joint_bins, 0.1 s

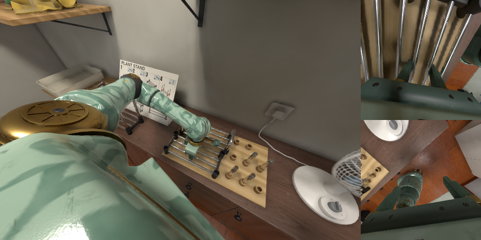R joints 46 70 -25 132 149 -147 122, 341 -334 1051, 0 0 -100, -18 -98 0, 110. L joints 71 50 -99 120 86 -88 29, 352 205 824, 0 0 -100, -95 -31 0, 42. Torso joints 346. Base. Head 46 49. Camera 118 56 1380, 46 47 -75, 72 -70 0

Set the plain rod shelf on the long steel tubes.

128 128 128 128 128 128 128 255 134 133 130 134 136 124 129 75 128 128 128 128 128 128
